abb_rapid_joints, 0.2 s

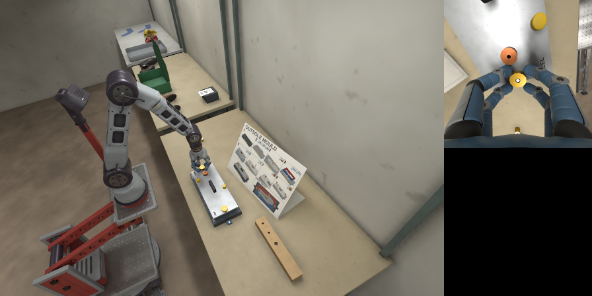R joints 3 19 133 2 27 -168, 686 -18 80, 1 1 -100, -96 28 -1, 19, tips 19 -18 147, 18 18 147, -18 18 147, -18 -18 147. Torso joints 378. Base. Camera 539 -878 1035, 22 68 -69, 91 -41 -11
MoveAbsJ [3.2,19.4,132.8,1.6,27.1,-168.4], vmax, fine, tool0;
g_MoveTo 19.4;
Set_thumb [18.6,-17.6,146.7];
Set_index [18.4,17.8,146.6];
Set_middle [-18.4,17.5,146.5];
Set_ring [-18.4,-17.7,146.6];
Set_torso [378.3];
Set_base [0.0,0.0,0.0];

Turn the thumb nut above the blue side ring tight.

g_MoveTo 18.1;
Set_thumb [18.6,-15.7,146.7];
Set_index [18.4,16.4,146.6];
Set_middle [-18.4,16.1,146.5];
Set_ring [-18.4,-16.4,146.6];
Set_base [0.0,0.1,0.0];
